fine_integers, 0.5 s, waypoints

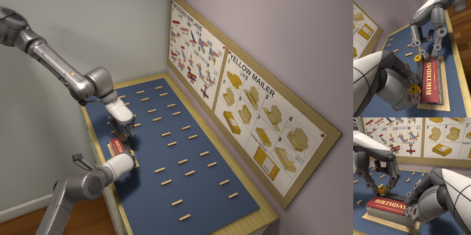R 465 84 63, 29 58 -76, 96 -15 25, 4, tips 17 40 134, 25 60 136, 7 61 135, -11 43 72. L 515 176 73, 1 1 -100, -34 94 0, 16, tips 16 -34 134, 25 -66 135, 7 -66 135, -11 -45 63. Base. Camera 239 -478 868, 45 55 -70, 81 -58 7
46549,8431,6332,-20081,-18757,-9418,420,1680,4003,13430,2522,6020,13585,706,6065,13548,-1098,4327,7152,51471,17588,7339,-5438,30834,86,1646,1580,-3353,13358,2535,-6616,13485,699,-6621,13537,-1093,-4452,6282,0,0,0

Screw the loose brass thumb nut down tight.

46550,8404,5771,-20100,-18747,-9307,646,1688,3896,13516,2519,6015,13585,677,6235,13719,-1099,4333,7180,51592,17696,7374,8051,30367,57,187,1600,-4219,13146,2452,-6131,13344,607,-6103,13271,-1095,-4636,6024,-6,8,3
